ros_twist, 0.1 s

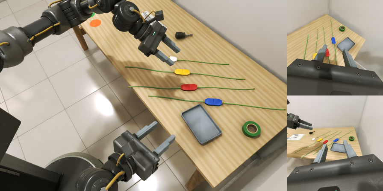R 586 186 271, 55 77 -31, 83 -55 11, 51. L 586 489 236, 77 -17 -61, -25 -97 -5, 51. Camera 615 -1 782, -16 49 -85, 98 18 -9

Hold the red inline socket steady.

right_twist: {linear: {x: 0.093, y: 0.093, z: -0.098}, angular: {x: -0.12, y: 0.31, z: -0.03}}
right_gripper: {position: 0.051}
left_twist: {linear: {x: 0.101, y: 0.025, z: -0.182}, angular: {x: -0.03, y: 0.56, z: 0.42}}
left_gripper: {position: 0.051}
